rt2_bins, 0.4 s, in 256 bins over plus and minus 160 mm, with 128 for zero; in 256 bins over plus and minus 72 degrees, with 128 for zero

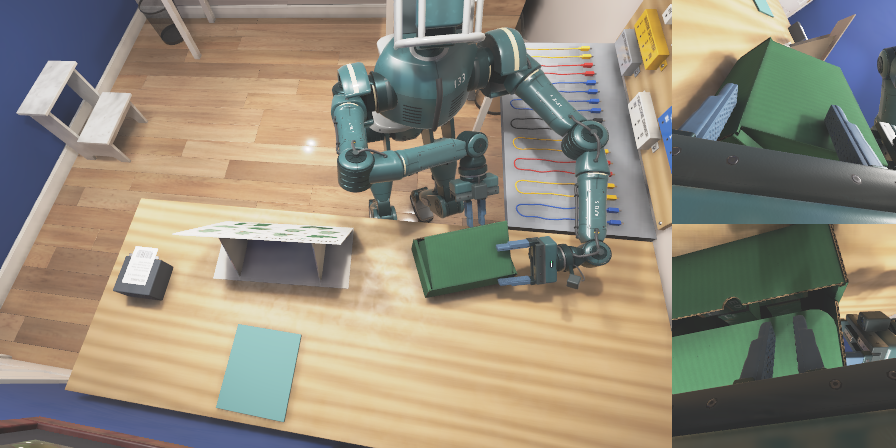R 464 21 122, 70 -2 -72, 2 100 -1, 20. L 592 48 109, -14 -98 -13, -71 1 70, 90. Base. Camera 799 -327 1035, -42 -2 -91, 19 97 -11

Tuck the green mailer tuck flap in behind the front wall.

0 131 134 121 129 127 128 208 126 132 125 128 117 128 47 128 128 128
